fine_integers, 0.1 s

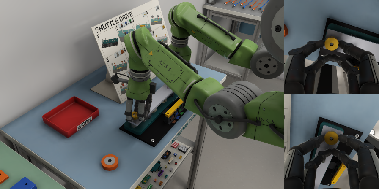R 465 -169 954, 0 0 -100, -94 -35 0, 26, tips 18 -21 147, 18 21 146, -18 6 147, -18 -6 147. L 454 89 954, 0 0 -100, 26 -97 0, 26, tips 19 20 146, 18 -22 146, -18 -6 147, -18 7 146. Base. Camera 75 637 1530, 45 -67 -59, -82 -57 2
46487,-16886,95410,25834,-17875,-16,2554,1829,-2072,14670,1842,2082,14623,-1842,565,14669,-1842,-578,14677,45388,8877,95425,31128,4094,18,2610,1850,2042,14627,1842,-2167,14611,-1842,-566,14667,-1842,680,14643,0,0,0

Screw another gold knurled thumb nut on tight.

46594,-16901,95345,25314,-18598,-30,991,1829,-986,14284,1842,570,14088,-1842,-1068,13813,-1842,1127,13804,45368,8956,95463,31227,3278,1,973,1850,884,14231,1842,-641,14118,-1842,1084,13806,-1842,-819,13893,10,-4,0
